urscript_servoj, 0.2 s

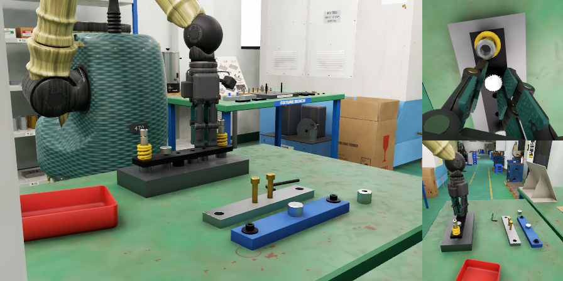R joints 161 -3 23 120 -7 -42 139, 577 -19 938, 0 0 -100, 94 -35 0, 26. Torso joints 476. Base. Camera 1379 -571 1125, -80 57 -19, 58 81 0
servoj([2.8132, -0.0525, 0.4056, 2.0942, -0.1272, -0.7249, 2.4217])
rq_move(195)
set_torso([0.476])
set_base([0.000, 0.000, 0.0000])

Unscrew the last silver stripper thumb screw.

servoj([2.7754, 0.0324, 0.4646, 2.0960, -0.2832, -0.7432, 2.1802])
rq_move(254)
set_base([0.000, 0.000, 0.0002])
